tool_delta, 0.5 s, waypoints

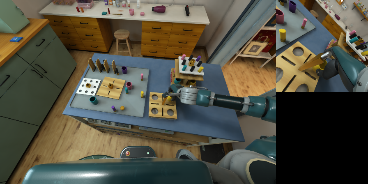R 210 608 319, 0 100 -1, 1 1 100, 36, tips 15 21 124, 24 70 125, 6 73 125, -10 43 56, -22 42 51. Base. Head -1 59. Camera 703, -1 87 50, 100 2 0

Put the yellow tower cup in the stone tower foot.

R499504501515494500485t501520495i498492498m500489497r500500500l500500500 B500500500
